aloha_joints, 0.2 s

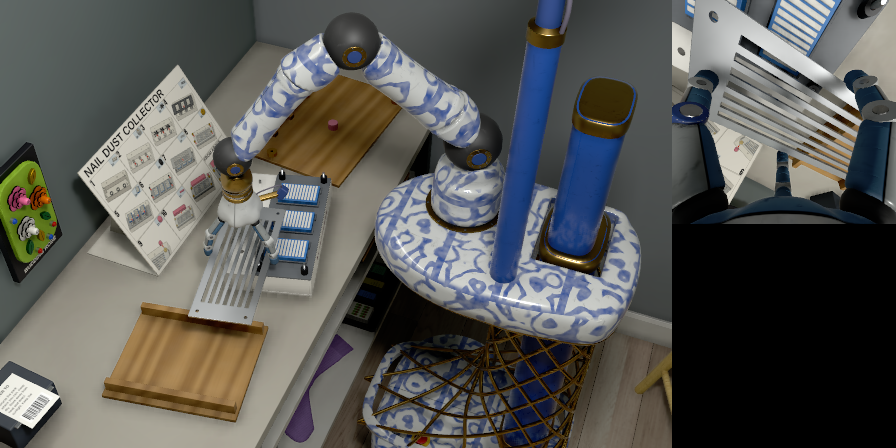R joints -29 37 -1 106 -7 38 -68, 471 195 118, 4 -9 -100, -22 97 -9, 142, tips 0 -83 146, 70 37 146, -68 37 147. Torso joints 580. Base. Camera -212 1313 1462, 28 -65 -71, -92 -38 -1
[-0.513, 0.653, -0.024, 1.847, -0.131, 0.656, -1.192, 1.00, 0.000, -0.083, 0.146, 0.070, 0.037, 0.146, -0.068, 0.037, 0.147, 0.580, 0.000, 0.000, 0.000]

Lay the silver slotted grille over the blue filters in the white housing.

[-0.415, 0.555, -0.023, 2.029, -0.150, 0.580, -1.281, 0.91, 0.000, -0.083, 0.146, 0.059, 0.035, 0.148, -0.057, 0.035, 0.149, 0.580, 0.000, 0.000, 0.000]
